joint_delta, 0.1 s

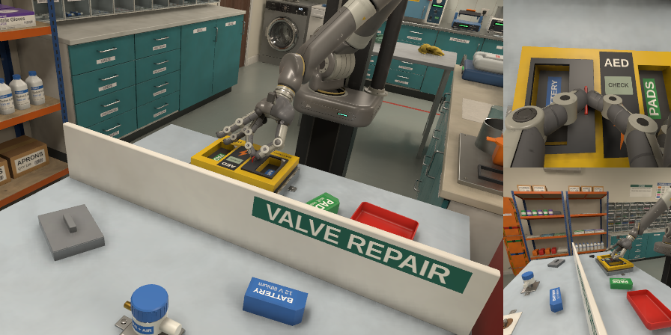R joints -60 33 -73 144 117 38 -36, 554 -54 907, 65 -7 -76, -5 -100 5, 0, tips 0 -11 175, 30 113 166, 0 7 177, -30 113 166. Torso joints 701. Base. Camera 1512 333 1415, -81 -34 -48, -43 89 11

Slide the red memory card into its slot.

R507507510499499501502500t500505499i500505496m500491497r500505496 T499 B500500500
